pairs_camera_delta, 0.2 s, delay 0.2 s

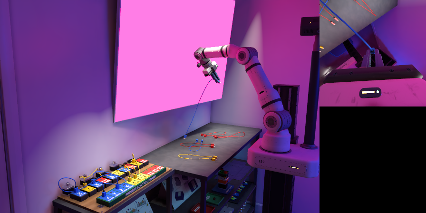R 402 -185 2026, 58 76 31, 60 -65 46, 11. Base. Camera 654, 0 -98 -18

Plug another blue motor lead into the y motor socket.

position x=+1 y=+0 z=+1 rotation rx=-0.1 ry=+0.0 rz=+0.0 grip=-11
